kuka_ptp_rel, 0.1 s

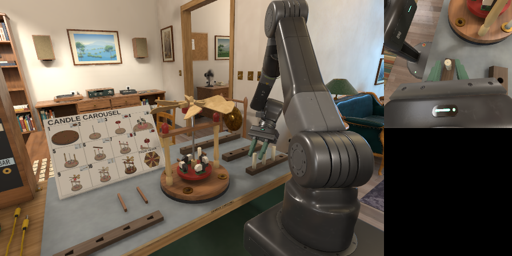R joints 33 49 88 27 78 -153, 390 -166 948, -18 65 -74, 96 27 0, 34. Torso joints 531. Base. Camera -129 443 1319, 82 -49 -31, -53 -85 -4

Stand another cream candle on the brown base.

PTP_REL {A1 -0.20, A2 0.27, A3 0.28, A4 0.16, A5 -0.39, A6 -0.08}
GRIP(0.0)
